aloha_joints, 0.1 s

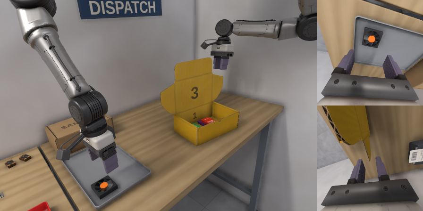R joints 16 32 -65 117 36 -92 -59, 256 -95 1100, -13 8 -99, 79 61 -6, 30. L joints -52 42 -61 81 -62 -36 83, -278 314 955, 5 -3 -100, 62 79 0, 74. Torso joints 736. Base. Camera -725 72 1321, 91 14 -39, 12 -99 -6
[-0.908, 0.740, -1.070, 1.405, -1.084, -0.622, 1.451, 0.79, 0.280, 0.555, -1.140, 2.043, 0.634, -1.610, -1.024, 0.32, 0.736, 0.000, 0.000, 0.000]

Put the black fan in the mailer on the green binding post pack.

[-0.856, 0.673, -1.071, 1.228, -1.193, -0.550, 1.533, 0.79, 0.280, 0.554, -1.141, 2.043, 0.633, -1.610, -1.023, 0.32, 0.736, 0.000, 0.000, 0.000]
